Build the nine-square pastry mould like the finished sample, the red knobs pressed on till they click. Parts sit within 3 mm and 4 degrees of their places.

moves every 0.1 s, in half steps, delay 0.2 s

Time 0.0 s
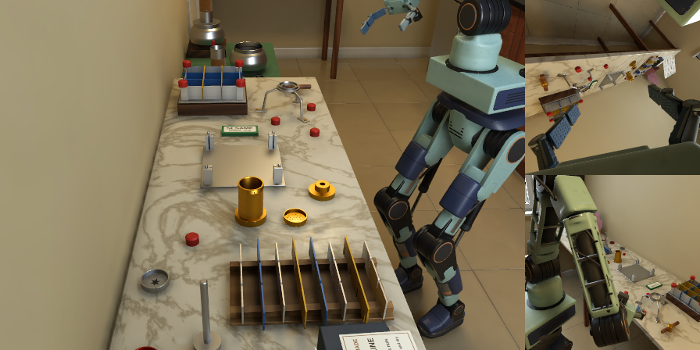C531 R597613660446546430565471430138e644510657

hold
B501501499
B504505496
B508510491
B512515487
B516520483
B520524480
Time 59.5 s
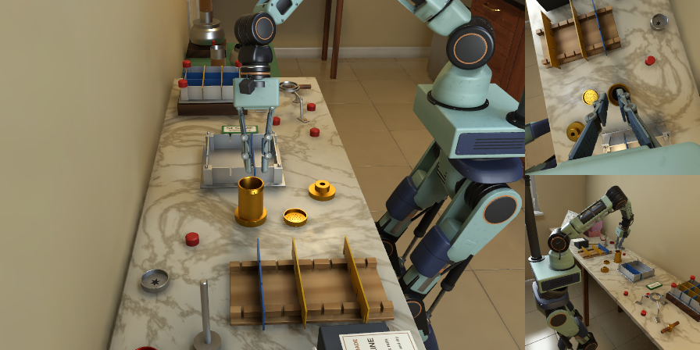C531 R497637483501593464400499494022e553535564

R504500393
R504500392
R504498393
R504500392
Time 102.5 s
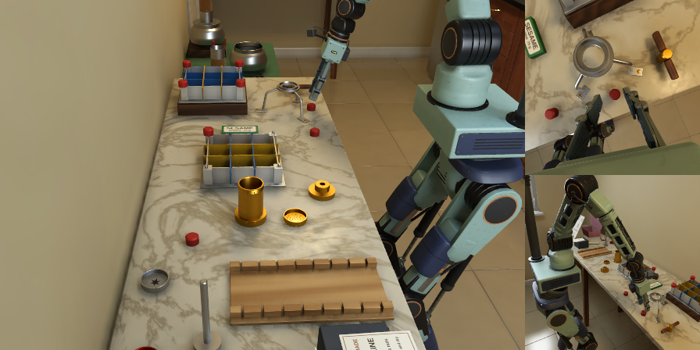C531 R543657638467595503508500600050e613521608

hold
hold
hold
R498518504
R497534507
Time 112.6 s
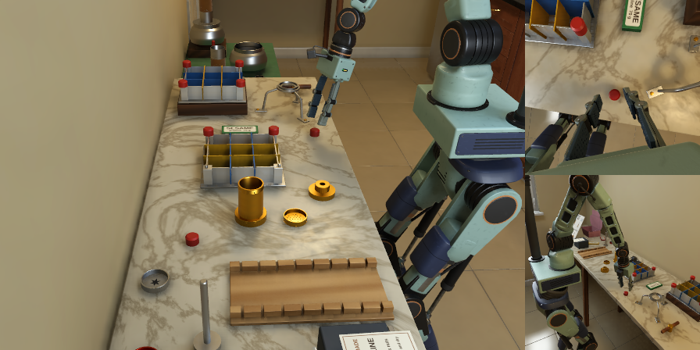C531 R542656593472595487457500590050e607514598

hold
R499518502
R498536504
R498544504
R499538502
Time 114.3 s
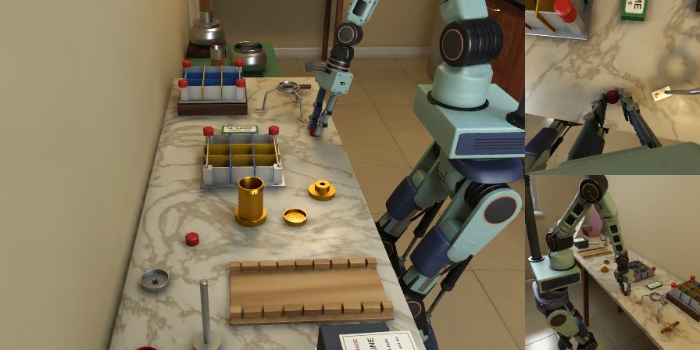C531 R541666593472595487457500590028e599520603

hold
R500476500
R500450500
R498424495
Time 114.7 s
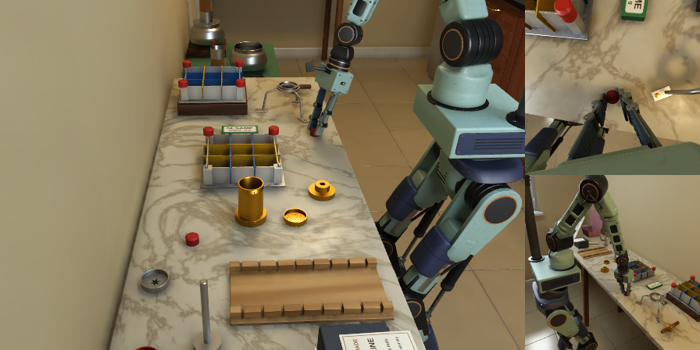C531 R541664593472595487457500590027e601519603

R492412483500502500500
R481422456498506499500
R469448426497508501500
R459474408499508502500
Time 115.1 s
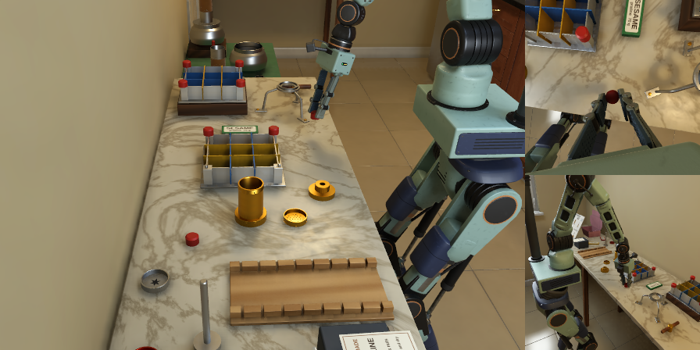C531 R540647589472595488459500591027e610509591

R458492401499510502500
R457498398499510502500
R456500400499510502500
R457500403500512500500
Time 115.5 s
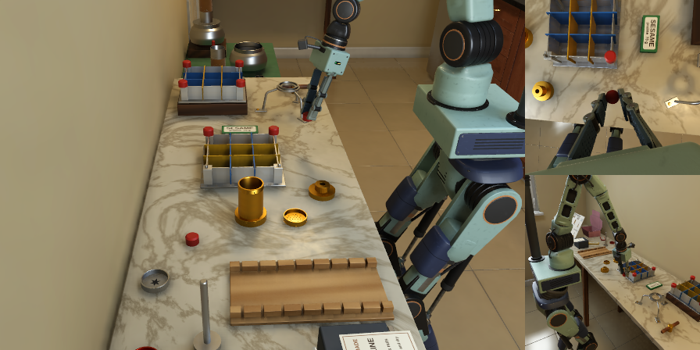C531 R531644568470595489466500594027e602505576

R457500403500512500500e456500438
R457498403499510502500e462502445
R458498405499510502500e464504441
R460500402499510502500e463508432
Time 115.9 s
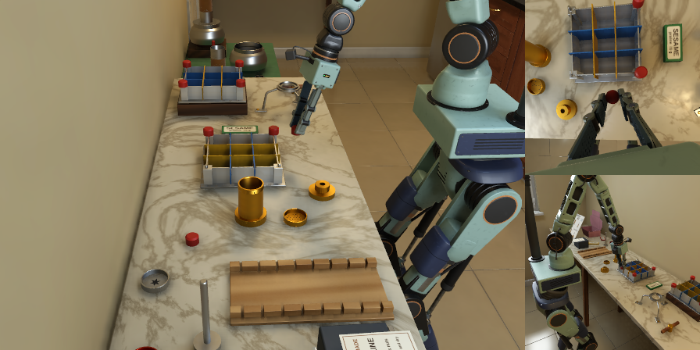C531 R522644547470595492474500596027e592504562

R459504403499510502500e467510429
R469510421499508502500e470514437
R478516443499506502500e472514451
R487518467e479512470
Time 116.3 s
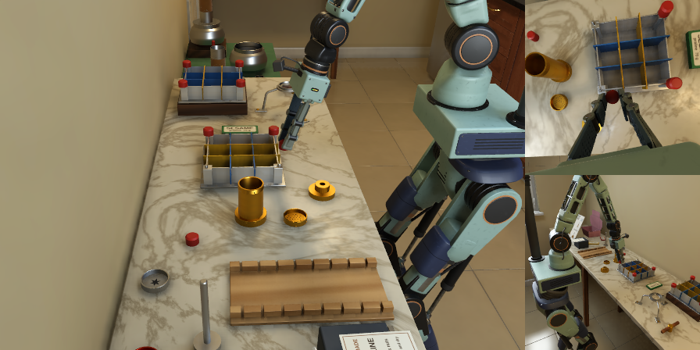C531 R515645529469595493480500598027e586506551

R494514489e487508485
R499506497500500500500e494504495
Re498500499
R500500500
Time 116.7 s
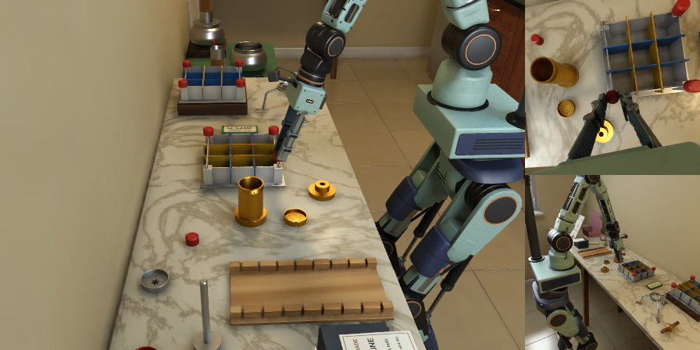C531 R513648523468595494482500598027e581509543

hold
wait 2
R499508497
R500518496498500499500
R499522497
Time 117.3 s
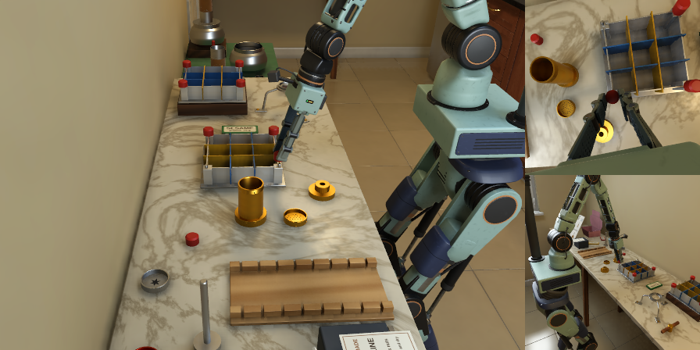C531 R513648523468595494482500598027e581509543

R500522500
R502520501
R505522503
R507526503
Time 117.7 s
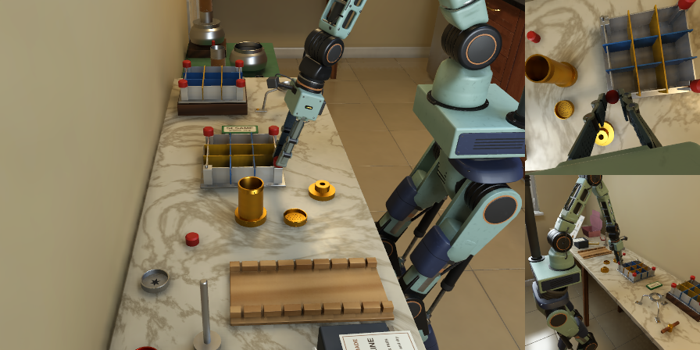C531 R513652523469595493482501598027e578511542

R510532502
R509532504
hold
R509532504
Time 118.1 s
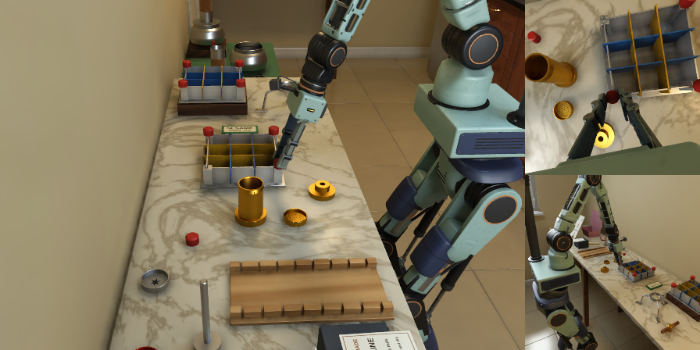C531 R513653523466594493482501598027e578511539

hold
R509530504
R505520503
R504510502
R499502502
R499496502
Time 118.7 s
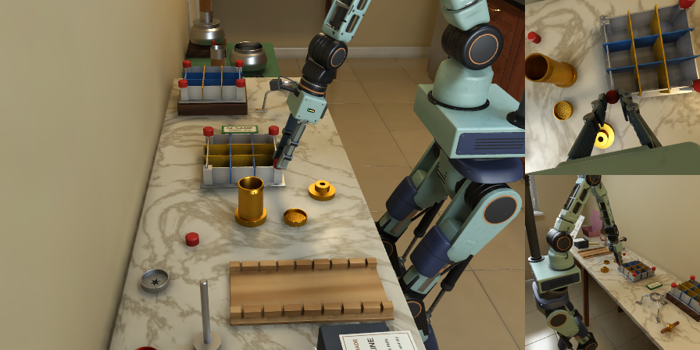C531 R513653523467594493482501598027e578511540

R497494501
hold
hold
R499494502500500500522
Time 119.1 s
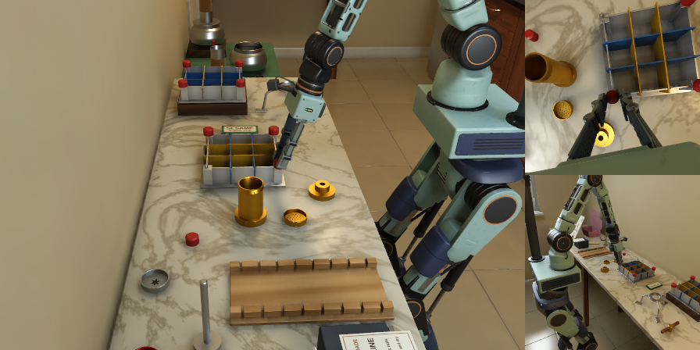C531 R513653523469595493482501598027e577511542

hold
hold
hold
R501502498
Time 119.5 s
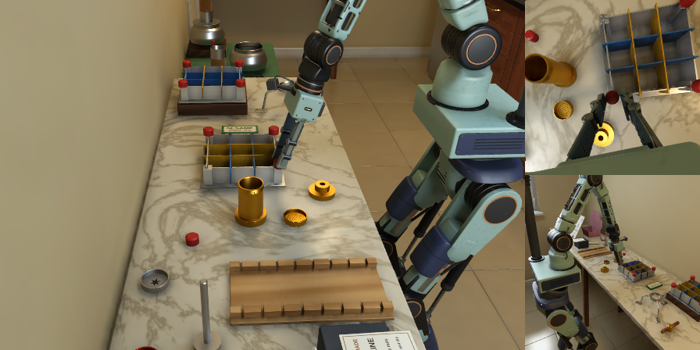C531 R512653523469595493482501598037e578511542

hold
hold
hold
R500478500
R497452496
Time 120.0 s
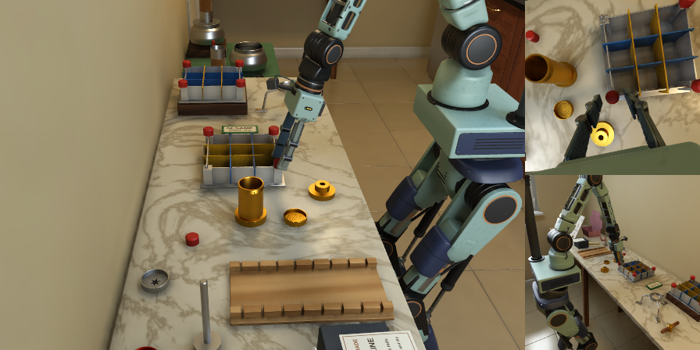C531 R512653523469595493482501598050e578511542

R482434478499498502500
R464434454499494502500
R443454433501490503500
R433480422501490503500
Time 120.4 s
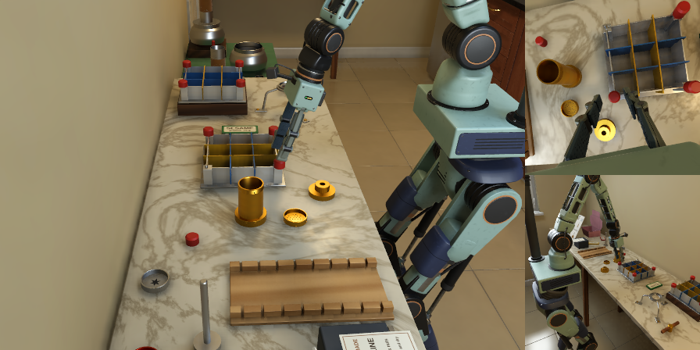C531 R510642520468595493481501598050e584507545

R429496416499490502500
R427500415498488504500
R429500416498488504500
R429500416498488504500e446544474
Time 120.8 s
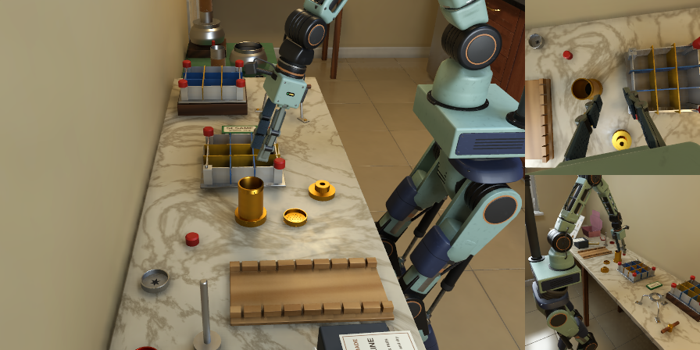C531 R496637502468594491473501596050e574513540

R429500416500488504500e448548474
R428502418500490504500
R430508414498490504500
R434520420497490505500
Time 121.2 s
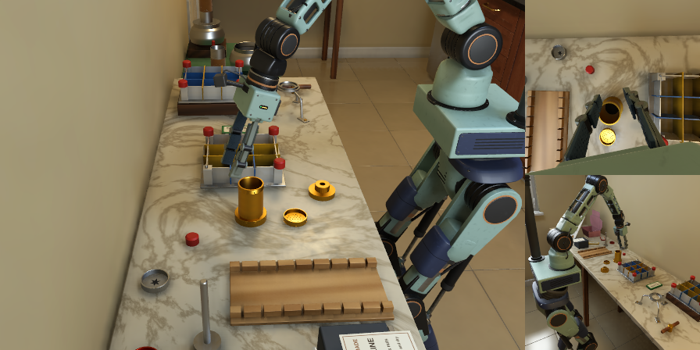C531 R480638484467594488465500594050e562524533

R442546431497490505500
R454568447498492504500
R469572468
R484562486498498504500
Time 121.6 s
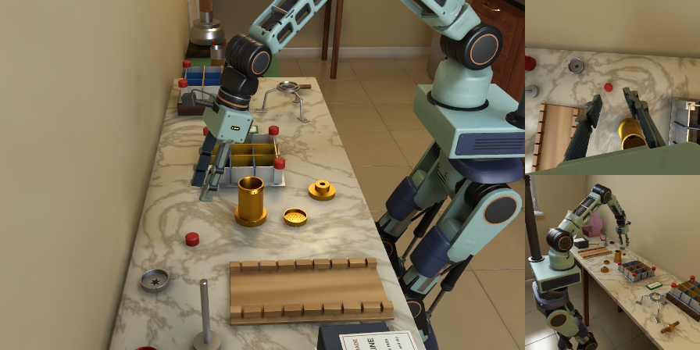C531 R467645468467593485459500591050e552540524

R496540498
R500522500
R501508498
R500502500
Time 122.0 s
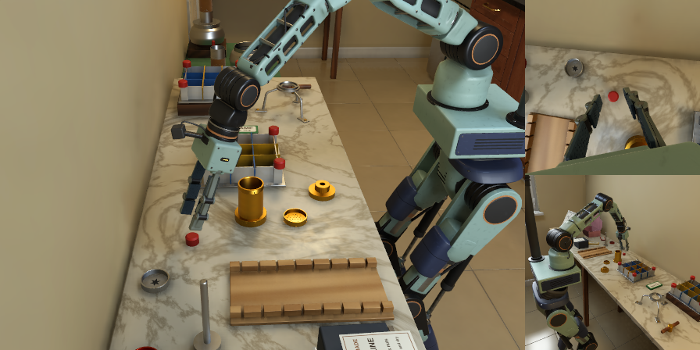C531 R464656465466593484457500590050e549546522

hold
hold
R500500500
hold
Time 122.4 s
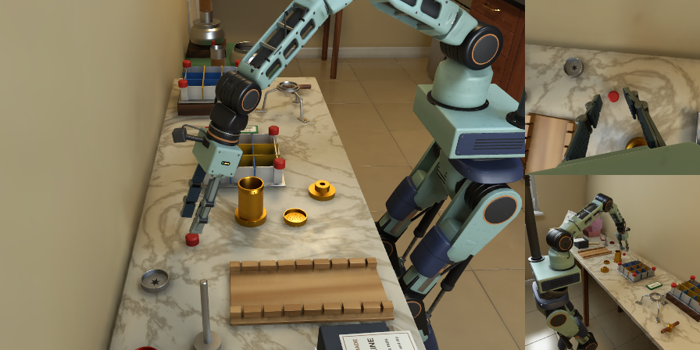C531 R464657465465592484457500590050e549546522

hold
R500520500
R503538499
R503546499
R500538500
R500526500
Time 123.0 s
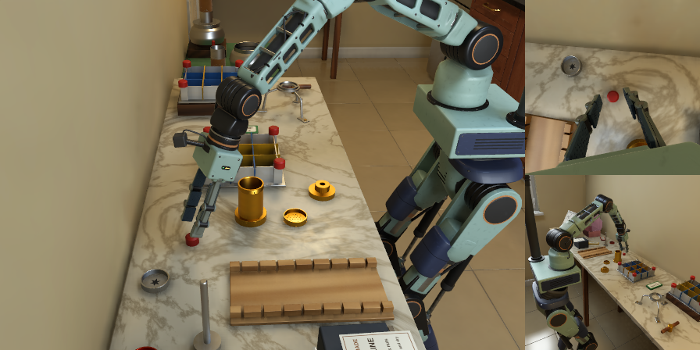C531 R465662465466592484457500590050e548549520

R500514500
R500504500
hold
R500500500500500500460
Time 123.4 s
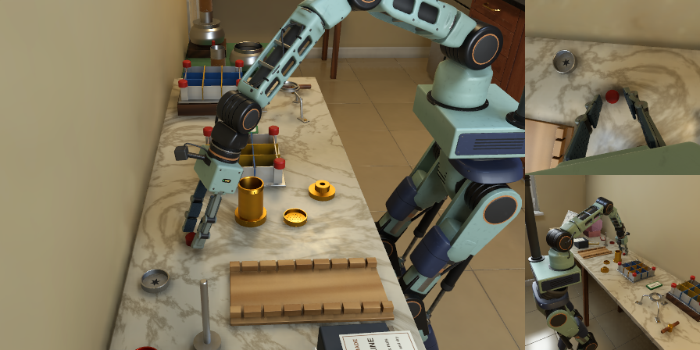C531 R465667465465592484457500590050e547552519

R500500500500500500460
R500500500500500500460
R500500500500500500462
hold
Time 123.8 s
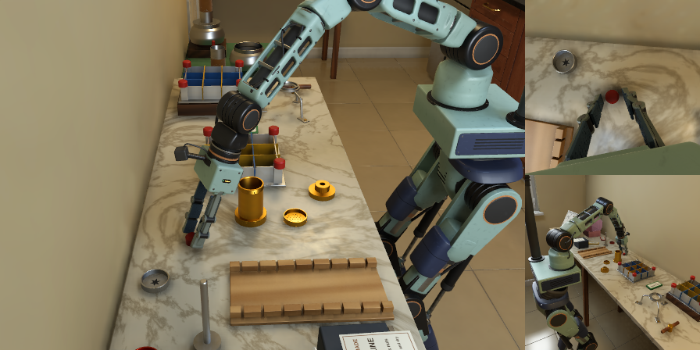C531 R465667465465592484457500590032e547552519

hold
hold
hold
R500476500
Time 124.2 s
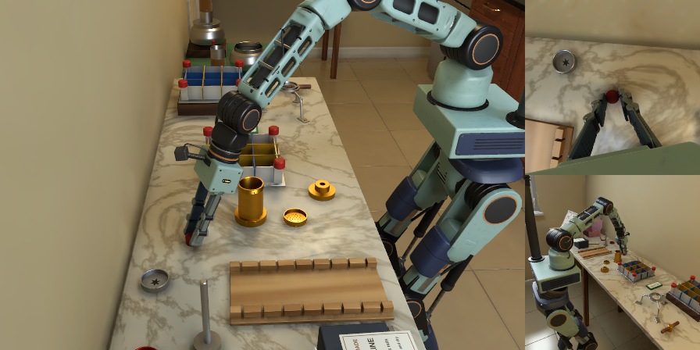C531 R465667465465592484457500590028e547552519

R501446503
R501416507
R502408519501502498500
R505422551501506498500
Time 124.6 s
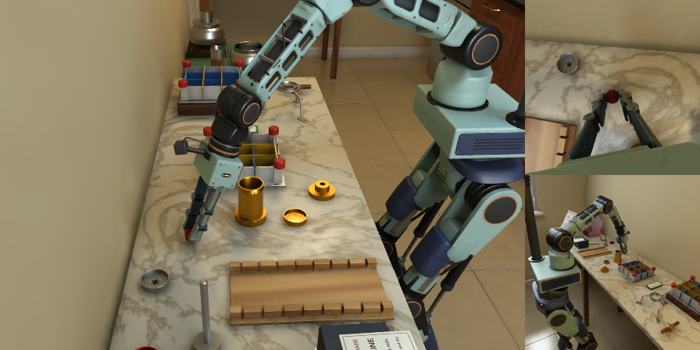C531 R465659465465592484457500590028e549545522

R507448585500512500500
R505476606498514499500
R505492611498516499500e514464560
R507500612500516500500
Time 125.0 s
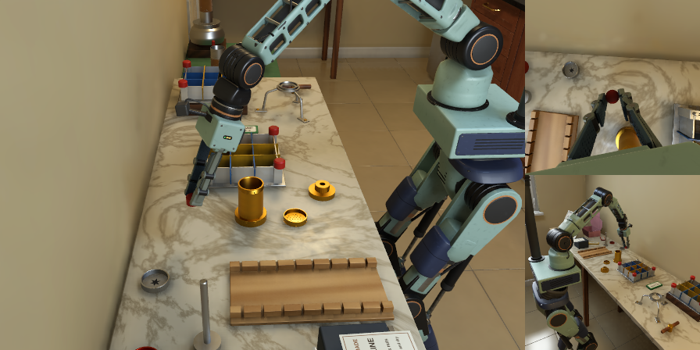C531 R466644478464592486463500593028e554533531

R507500612500516500500
R508502610500514500500
R506504605500514500500
R506510587500512500500
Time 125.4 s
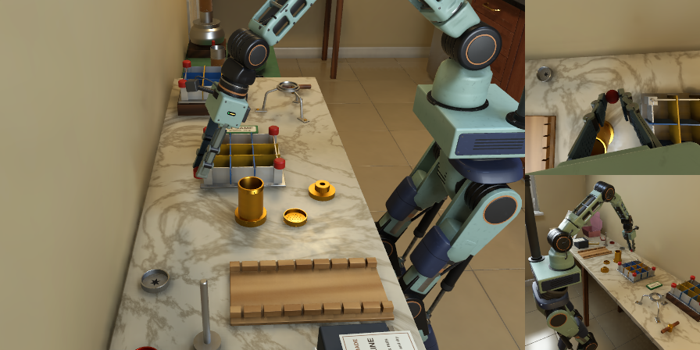C531 R467644502462592489474501597028e558527543

R504516562501508498500
R501516536503506499500
R499512515
R501508503
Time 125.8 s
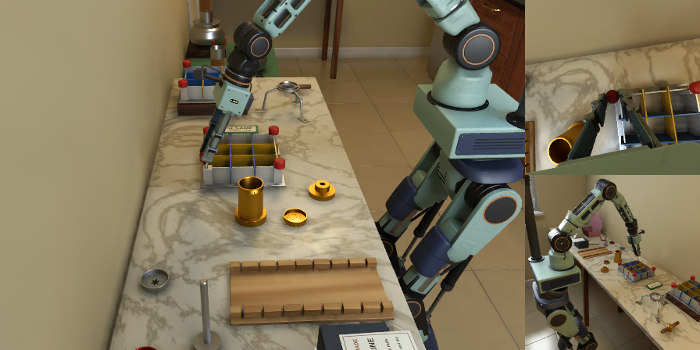C531 R468646518462592491481501598028e559526548

hold
hold
hold
hold
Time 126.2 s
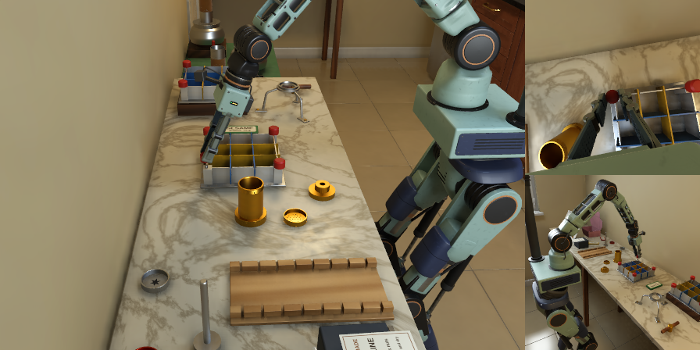C531 R468648520462592493482500598028e558526547

R498508499
R497516501
R497522501
R498522499
R500520500
R504520502
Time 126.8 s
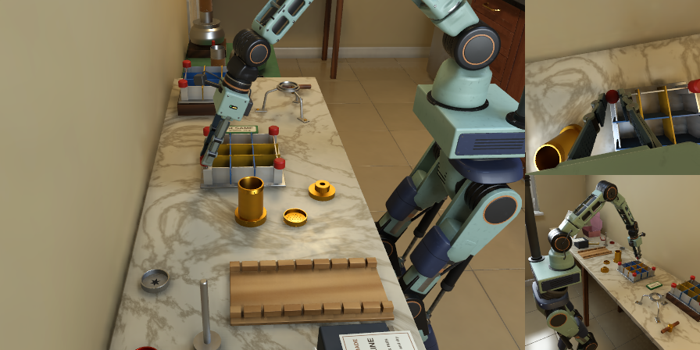C531 R467652520462592493482500598028e556529547

R505522503
R508532502
R510540502
R512546503
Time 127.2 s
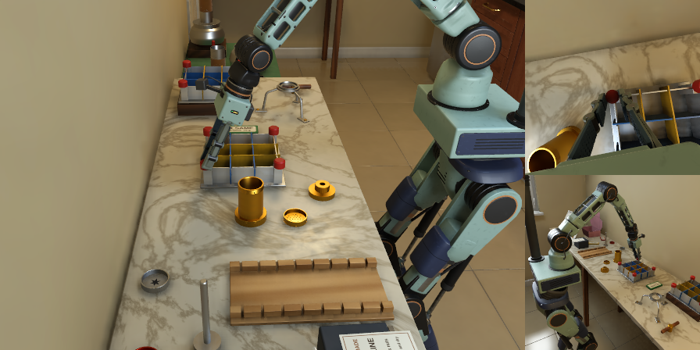C531 R468653520460591492482500598028e556529546

hold
hold
R507532503
R504518502
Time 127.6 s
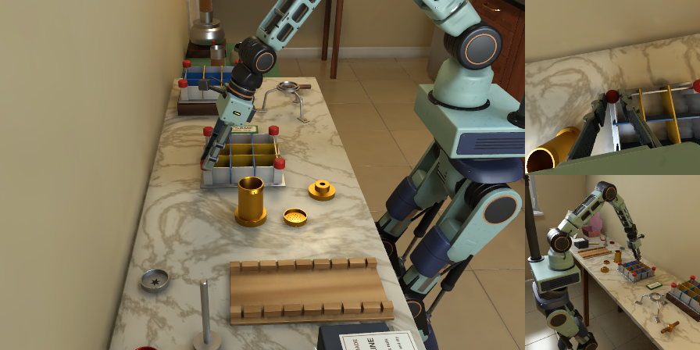C531 R468653520458590492482500598028e556529545

R500506500
R498496499
hold
R498494499
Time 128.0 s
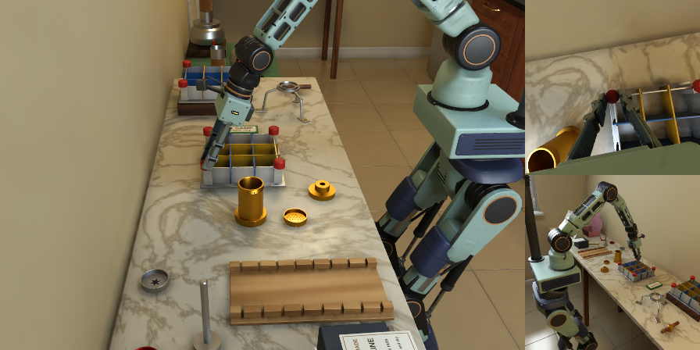C531 R468653520461592493482500598028e556529546

hold
hold
R498494499500500500522
hold
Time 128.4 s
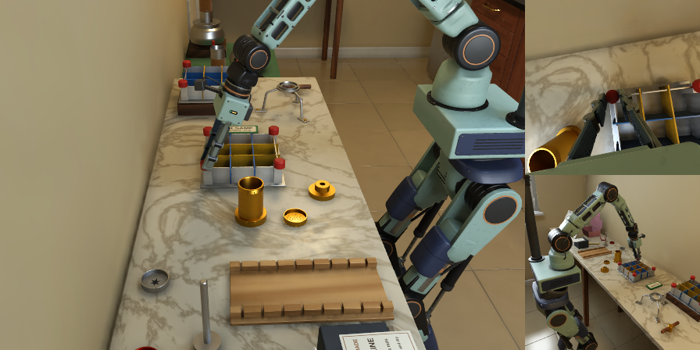C531 R468653520462592493482500598028e556529546

hold
hold
hold
hold
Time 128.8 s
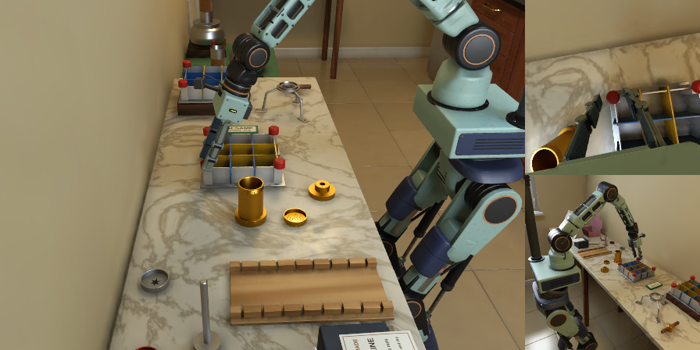C531 R467652520462592493482500598050e556529546

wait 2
R500478500
R502450501
R511422501
R526412501
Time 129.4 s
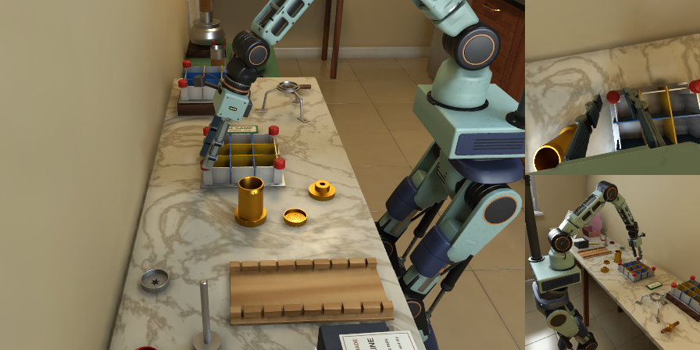C531 R467649520462592493482500598050e557528547

R554420503
R581436502e575440513
R593456504
R592470506
